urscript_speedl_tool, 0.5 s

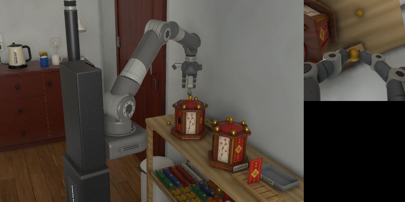R 214 620 1973, 0 100 2, 6 -2 100, 16, tips 0 -22 175, 30 95 176, 0 17 178, -30 95 176. Base. Camera 826, 0 33 94, 100 0 0

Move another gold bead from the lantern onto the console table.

speedl(in_tool([0.034, 0.059, 0.223, 0.05, -0.01, 0.06]), a=5)
rq_move(254)
set_thumb([0.000, -0.003, 0.002])
set_index([0.000, 0.000, 0.000])
set_middle([0.000, 0.004, 0.002])
set_ring([0.000, 0.000, 0.000])
set_base([0.000, 0.000, 0.000])
